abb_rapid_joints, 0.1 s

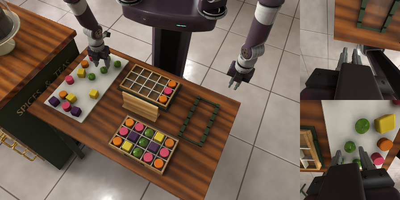R joints 25 43 27 123 -1 -13 -22, 282 -290 66, 0 0 -100, -3 -100 0, 50. L joints 36 17 53 102 1 8 -52, 291 353 113, 1 0 -100, -26 -97 0, 16. Torso joints 780. Base. Camera 952 122 939, -51 -12 -85, -24 97 0
T_ROB_R: MoveAbsJ [24.6,42.9,26.9,123.0,-0.5,-12.9,-22.3], vmax, fine, tool0;
T_ROB_R: g_MoveTo 49.9;
T_ROB_L: MoveAbsJ [35.7,16.7,52.6,102.0,1.2,8.2,-51.7], vmax, fine, tool0;
T_ROB_L: g_MoveTo 16.3;
Set_torso [780.0];
Set_base [0.0,0.0,0.0];

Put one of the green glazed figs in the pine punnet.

T_ROB_R: MoveAbsJ [24.4,43.9,27.1,122.2,-0.2,-13.1,-22.4], vmax, fine, tool0;
T_ROB_L: MoveAbsJ [35.6,16.8,52.6,102.0,1.0,8.3,-51.5], vmax, fine, tool0;
Set_base [-0.1,0.0,0.0];
